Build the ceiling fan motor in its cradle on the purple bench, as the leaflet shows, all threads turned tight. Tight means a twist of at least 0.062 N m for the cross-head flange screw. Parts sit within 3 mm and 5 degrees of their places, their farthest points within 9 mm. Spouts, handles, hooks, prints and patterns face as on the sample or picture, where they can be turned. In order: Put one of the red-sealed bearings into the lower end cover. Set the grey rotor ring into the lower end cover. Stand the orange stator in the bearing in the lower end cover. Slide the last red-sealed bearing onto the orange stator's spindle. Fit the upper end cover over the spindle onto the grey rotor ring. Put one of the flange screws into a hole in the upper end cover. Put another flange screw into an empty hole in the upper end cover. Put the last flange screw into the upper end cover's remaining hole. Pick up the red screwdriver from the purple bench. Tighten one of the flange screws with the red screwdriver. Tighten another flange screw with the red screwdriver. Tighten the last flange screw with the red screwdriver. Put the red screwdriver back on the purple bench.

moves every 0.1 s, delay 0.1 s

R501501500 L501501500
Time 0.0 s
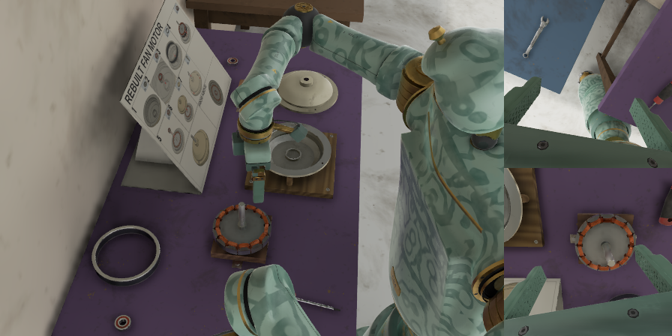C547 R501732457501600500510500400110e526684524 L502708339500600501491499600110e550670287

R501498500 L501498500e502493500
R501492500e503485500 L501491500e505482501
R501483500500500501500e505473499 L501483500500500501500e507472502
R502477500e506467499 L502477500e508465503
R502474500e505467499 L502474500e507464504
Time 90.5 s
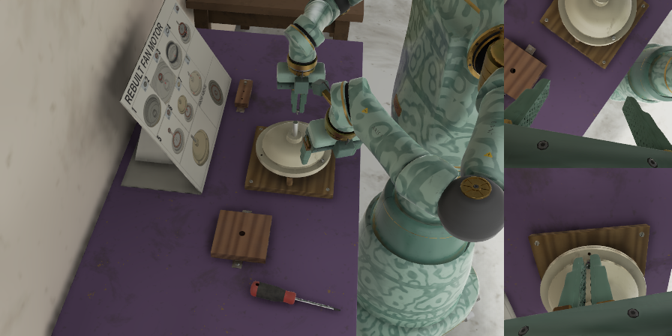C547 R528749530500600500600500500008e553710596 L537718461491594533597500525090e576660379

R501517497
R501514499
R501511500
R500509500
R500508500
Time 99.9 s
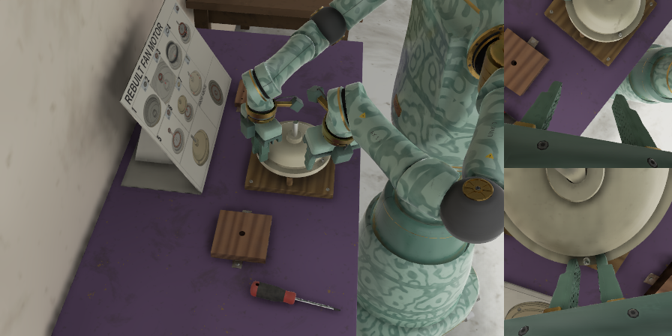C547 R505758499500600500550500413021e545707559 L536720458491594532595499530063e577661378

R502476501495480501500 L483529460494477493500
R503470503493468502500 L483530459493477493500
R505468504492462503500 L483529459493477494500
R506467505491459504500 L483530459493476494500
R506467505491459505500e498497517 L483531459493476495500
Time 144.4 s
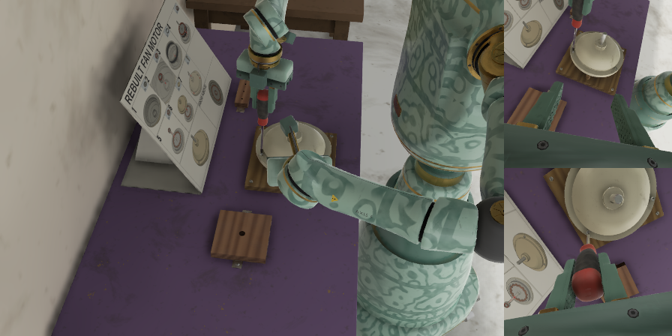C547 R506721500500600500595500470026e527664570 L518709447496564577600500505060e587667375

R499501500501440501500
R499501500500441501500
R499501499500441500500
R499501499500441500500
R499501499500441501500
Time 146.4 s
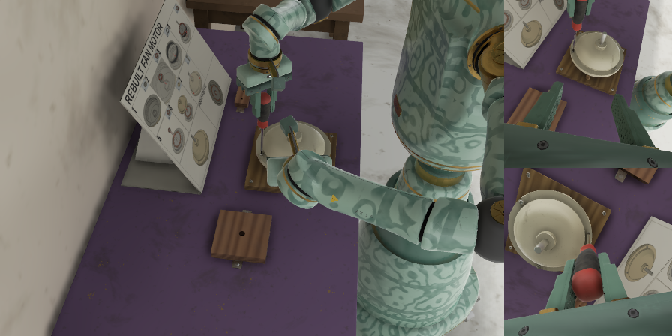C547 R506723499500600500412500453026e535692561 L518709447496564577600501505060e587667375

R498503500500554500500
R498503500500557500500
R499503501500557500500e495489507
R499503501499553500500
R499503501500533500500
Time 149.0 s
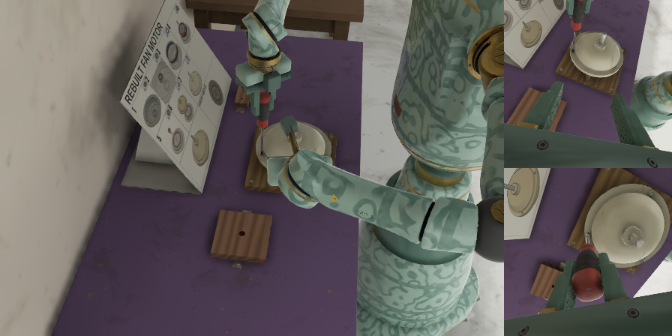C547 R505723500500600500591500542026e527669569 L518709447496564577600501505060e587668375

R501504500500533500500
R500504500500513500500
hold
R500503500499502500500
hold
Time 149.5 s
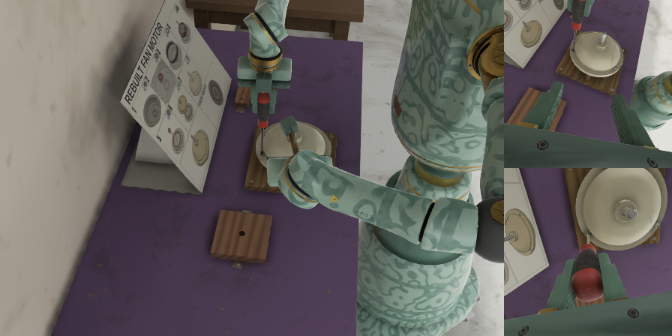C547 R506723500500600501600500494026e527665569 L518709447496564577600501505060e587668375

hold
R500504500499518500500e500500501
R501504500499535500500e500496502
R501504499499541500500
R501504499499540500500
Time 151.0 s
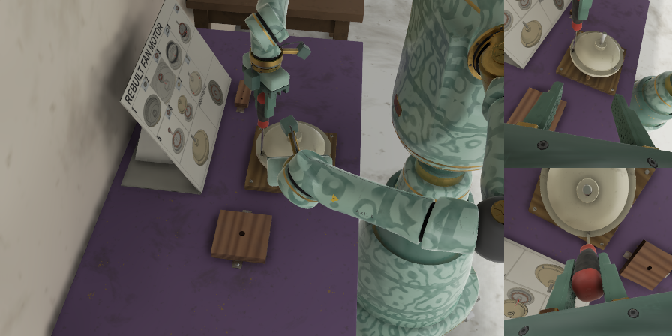C547 R506723500500600501549501413026e526658568 L519709447496564577600501505060e587667375

R500504500499512500500
hold
hold
hold
R500503500500499500500
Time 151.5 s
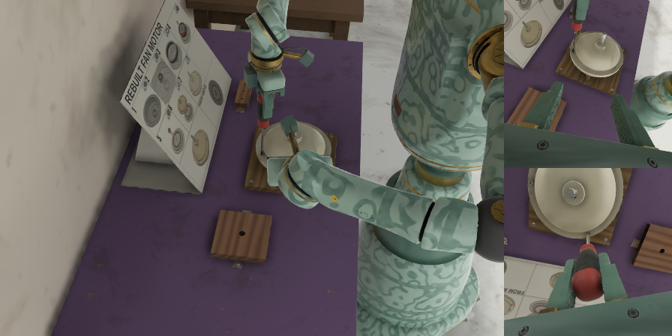C547 R507723500500600500530500405026e526657568 L518709447496564577600501505060e587667375

R500501500500495500500
R500496501499488500500
R500489501499481500500
R502486500500467500500
R504485500501452500500
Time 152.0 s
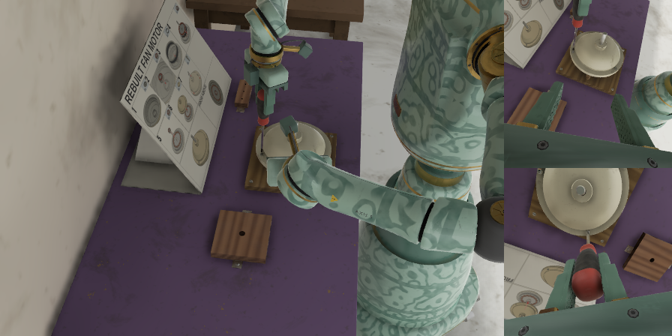C547 R506721500500600499546500411026e526657569 L518709447496564577600500505060e587667375

R506487499501445500500
R508488499500444500500
R511490499500443500500
R513491499501443500500e500511499
R514493499501444500500e501515500
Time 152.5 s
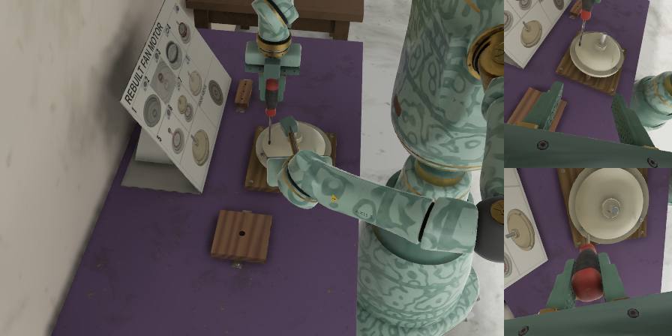C547 R511713499500600500600500502026e526659570 L518709447496564577600500505060e587667375

R515496498500444500500e501513499
R515497498500443500500e501512498
R516498498500443500500e501513496
R516499498500443500500e502515496
R516499498500444500500e503516495
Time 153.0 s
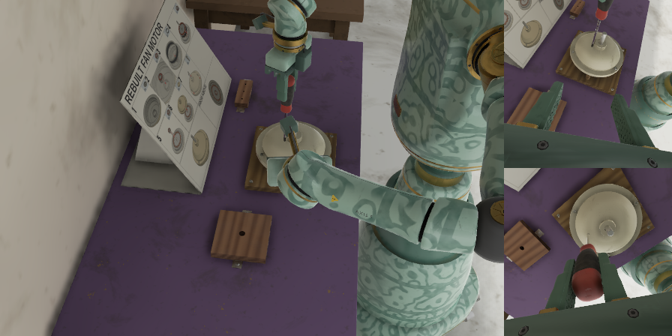C547 R518710499500600500554500584026e527668569 L518709447496564577600500505060e587668375

R517500499501444501500e503517494
R516501499501443501500
R516502498500444500500e502509496
R516501498500444499500e501501498
R516502498501444500500e500498498
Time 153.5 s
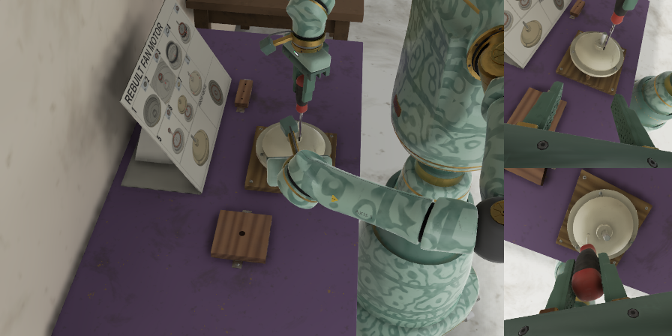C547 R527710498500600500443500582026e529676567 L518709447496564577600500505060e587668375

R516503498500443500500e499498498
R516503498500443500500e500500499
R515504499500443500500e501504497
R515506499501444500500e502506497
R513508499501446500500e503511496
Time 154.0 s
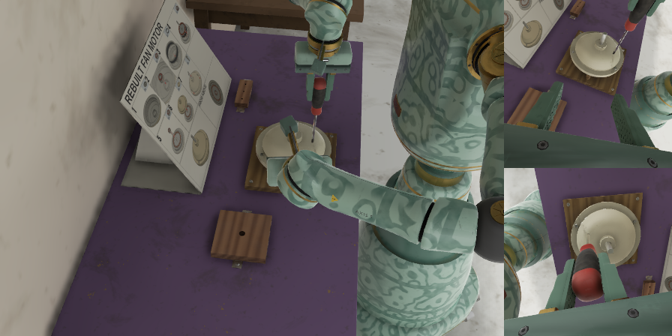C547 R536711497500600500401500489026e529677566 L518709447496564577600500505060e587667375

R509509499500455500500
R505509500500468500500
R502505500500482500500
hold
hold
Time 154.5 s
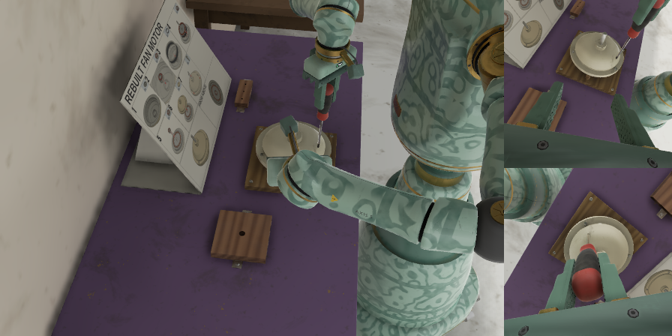C547 R539714497500600500425500433026e531684564 L518709447496564577600500505060e587668375

hold
hold
R505507496
R509512492
R509514492
R506512494
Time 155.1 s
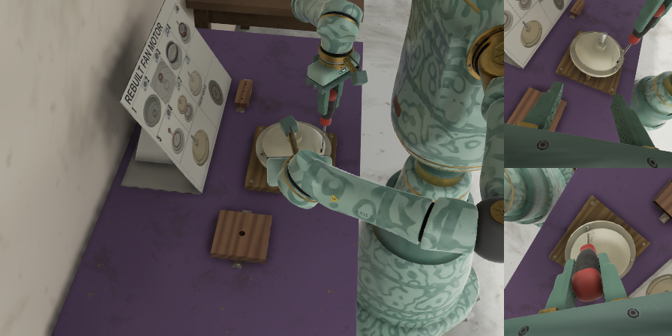C547 R541717495500600500425500434026e532686562 L518709447496564577600500505060e587668375

R503510498
R501509501
R500508502
R500508501
R500505501
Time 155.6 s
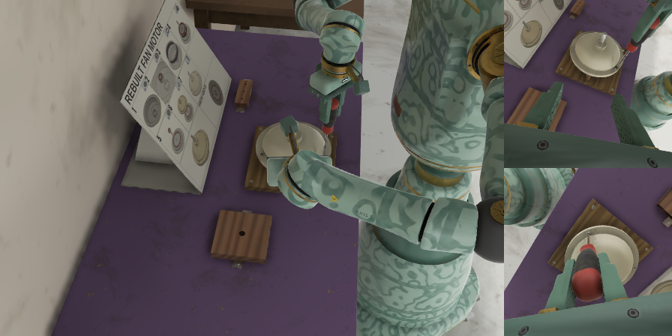C547 R542722494499600499425499434026e535691561 L518709447496564577600501505060e587668375

hold
hold
hold
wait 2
R500504500500504500500
R499504500500525499500e498495501
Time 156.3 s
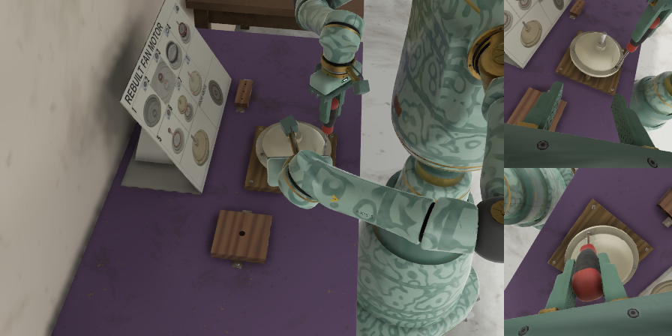C547 R542722494500600499425499434026e535691562 L518709447496564577600501505060e587668375

R498504499500547499500e495488502
R498504500500557500500e492483504
R499504500500559500500e492482504
R499504500500560500500
R498504501500561500500
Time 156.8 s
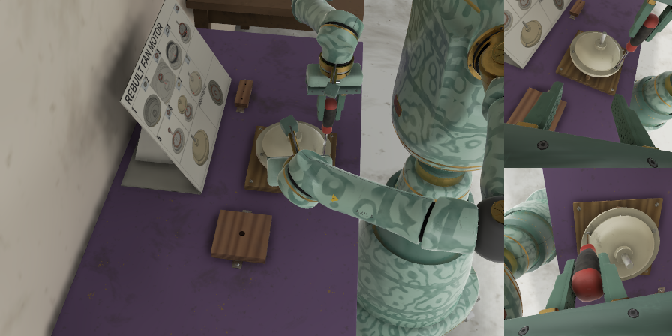C547 R542722494500600499400500507026e532685563 L518709447496564577600500505060e587668375

R498504502500561500500e494480504
R499504502500560500500e495481503
R499504502500559500500e495480502
R500504502500560500500e495479502
R500504502500560500500e496479501
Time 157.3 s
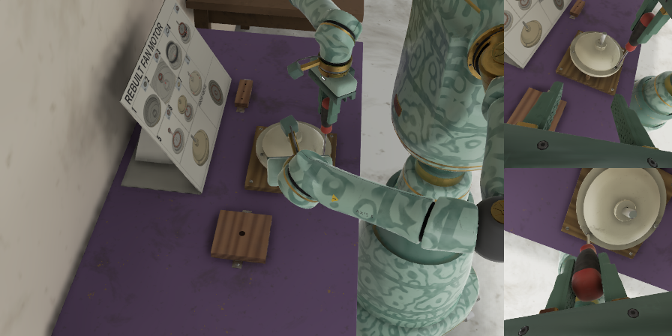C547 R541722494500600499464501593026e528674565 L518709447496564577600501505060e587667375

R501504502500560500500e497479501
R501504502500560500500e498479500
R501504502500557500500e498480501
R500504501500535500500e499488499
R500504501500513500500
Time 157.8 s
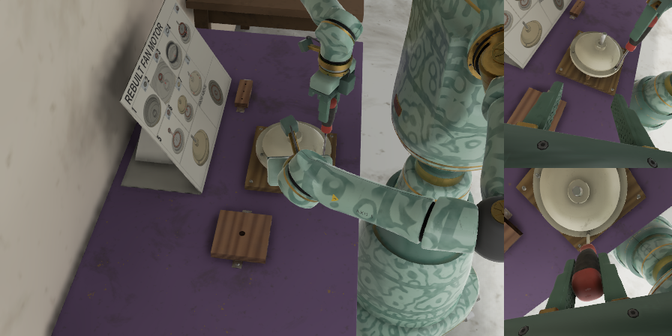C547 R541722495500600499566501575026e527662566 L518709447496564577600501505060e587667375

hold
hold
R500504500
hold
hold
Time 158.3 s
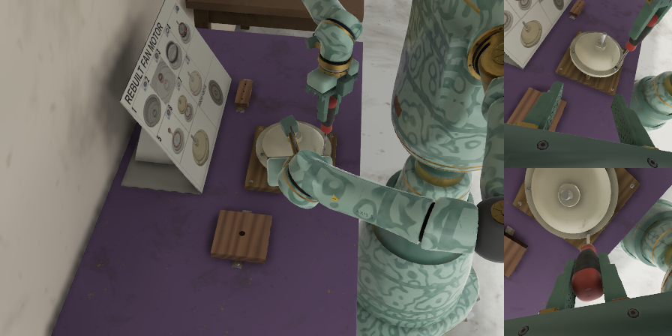C547 R541722495500600499574501567026e527661566 L518709447496564577600501505060e587668375

hold
R501504501500525500500
R502504501500550500500
R502504500500559500500e500480497
R502504500500560500500e501481495
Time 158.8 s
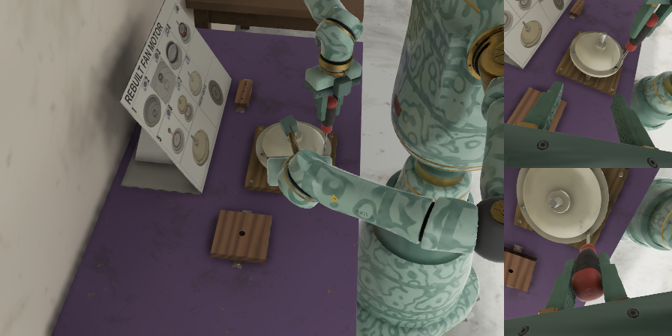C547 R542722495500600499593501536026e526657565 L518709447496564577600501505060e587668375

R502504500500560500500e502479493
R502504500500561500500e502480494
R502504499500560500500e503479492
R501504499500560500500
R501504499500560500500
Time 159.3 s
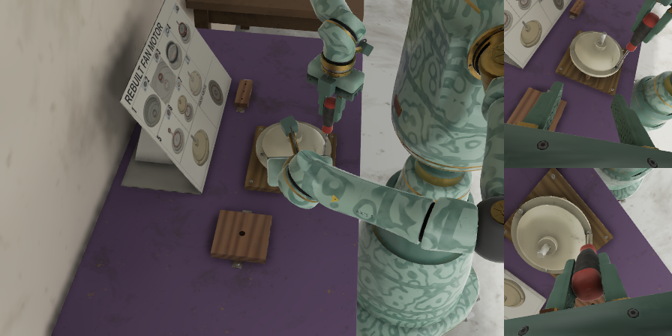C547 R543722495500600500573500432026e528646562 L518709447496564577600500505060e587668375

R501504499500560500500
R501505499500560500500
R500505499500560500500
R500505499500560500500e508481488
R499505499500556500500
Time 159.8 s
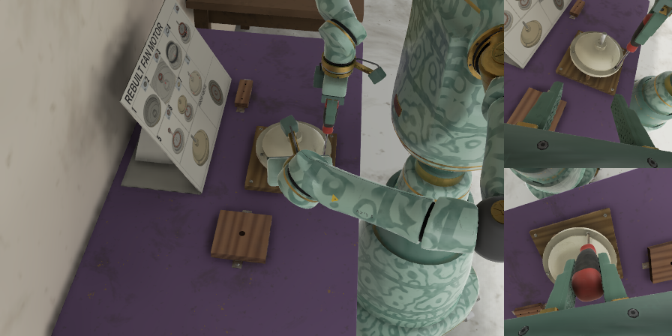C547 R543722494500600500481500402026e531633557 L518709447496564577600501505060e587667375

R499505500500535500500
R500505500500514500500
hold
hold
hold
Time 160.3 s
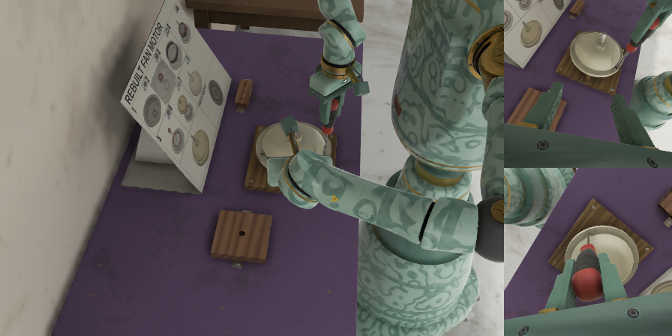C547 R542722493500600500425500433026e534628553 L518709447496564577600501505060e587667375

R500500501500499500500
R500496501500494500500
R501495501500474500500
R502498501500453500500
R502501502501443500500
R501501502501441500500
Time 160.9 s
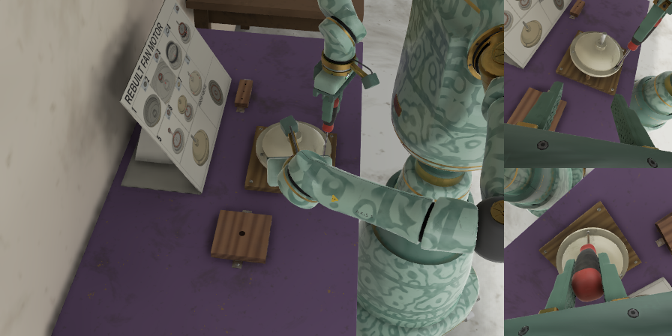C547 R543720494500600499456499410026e532631556 L518709447496564577600501505060e587667375

R500501502500442500500
R500501502500441500500e493525511
R500501502501441500500
R499501502501441500500
R499501501500441500500
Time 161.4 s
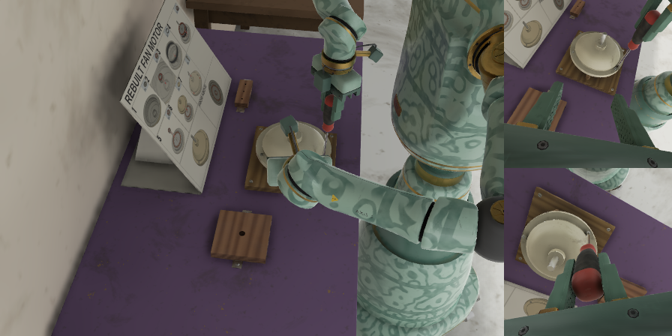C547 R543720495500600500561500421026e528644562 L518709447496564577600501505060e587667375

R499501501500441500500
R499501501500441500500e498522505
R499501500501441500500
R499501500501442501500
R499501499500441501500e500522503
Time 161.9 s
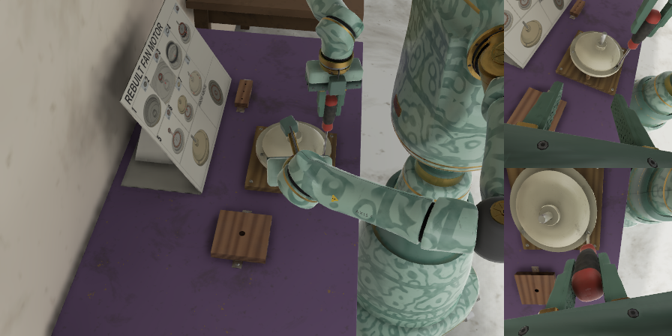C547 R542720495500600500598500521026e527656565 L518709447496564577600500505060e587668375

R499501499500441500500
R499501499500441500500
R499501498500441500500
R500502498500441500500e503521499
R501501499500441500500
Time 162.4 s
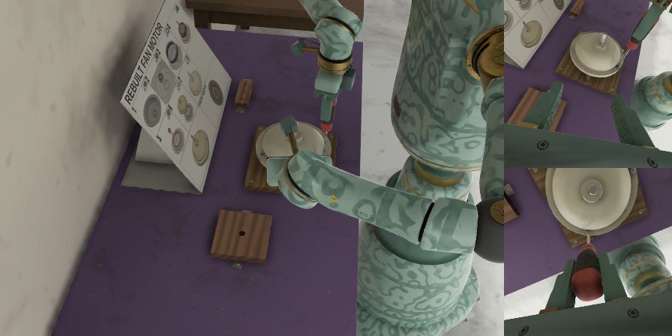C547 R541720494500600500524500597026e527667565 L518709447496564577600500505060e587668375

R501501499500441501500e505522497
R501501498500441501500
R502501498500441500500
R502501499500441500500e506520495
R502501500500441501500
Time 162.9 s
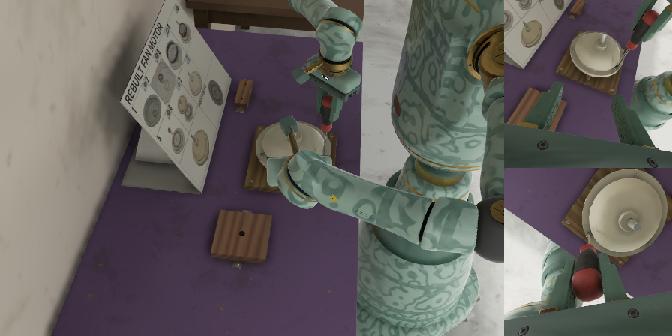C547 R541720494500600500424500564026e530679564 L518709447496564577600500505060e587667375

R502501500500440501500
R502501500501441500500
R502502500501442500500e502505498
R502503501500445500500
R501506501500465500500
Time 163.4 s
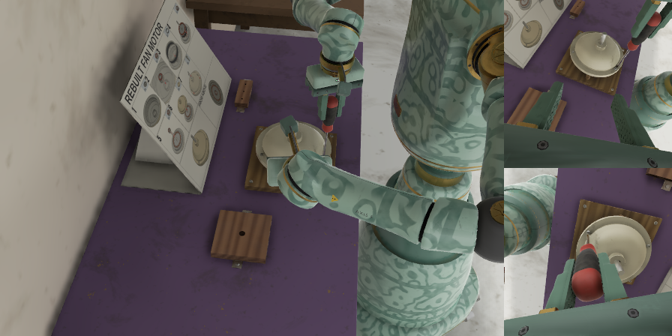C547 R542721493500600500409500459026e533688562 L518709447496564577600500505060e587668375

R501509500500492500500
R500506500500524500500
R499504500500548500500
R498504500500558500500
R498504500500560500500e492480503
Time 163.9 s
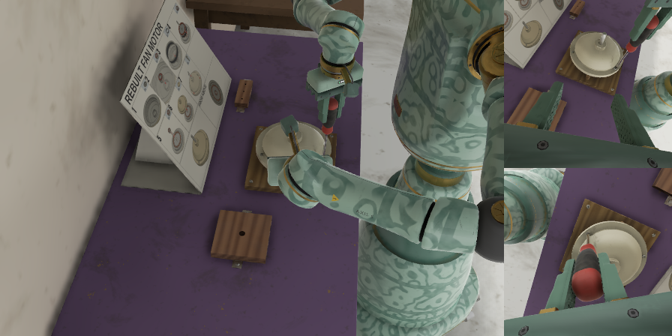C547 R542722494500600499407500464026e533687563 L519709447496564577600501505060e587667375

R499504500500560500500e494482503
R499504501500561500500e494481503
R499504502500561500500e494480504
R499504502500561500500e495479504
R500504502500560500500e496480502
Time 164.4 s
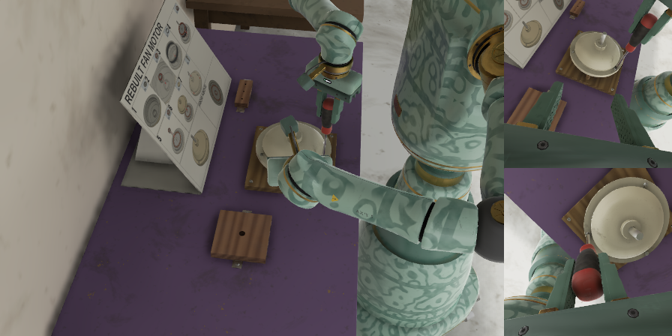C547 R541722494500600500427500568026e529676564 L518709447496564577600500505060e587668375

R500504502500561500500
R500504502500561500500
R500504502500561499500
R501504502500560500500
R502504502500560500500e499481499
